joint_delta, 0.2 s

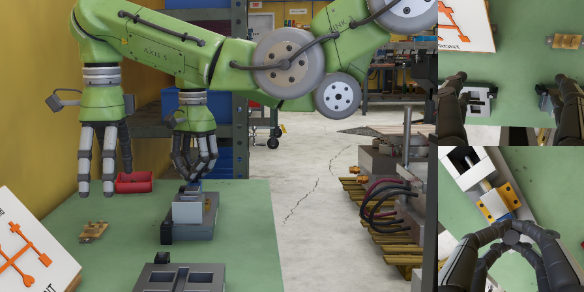R joints 1 -9 17 105 120 148 149, 409 -204 91, 0 0 -100, 86 -51 0, 0, tips 19 -3 144, 18 6 145, -18 5 145, -18 -5 145. L joints -16 6 43 62 124 142 -130, 529 69 152, 0 0 -100, 0 -100 0, 126, tips 18 74 147, 18 -74 147, -18 -74 147, -18 74 147. Torso joints 820. Base. Camera 323 885 353, 3 -98 -18, -100 -3 -2

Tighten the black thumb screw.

R500513476513494507655500t499529479i500459466m500458465r500541466 B500500500
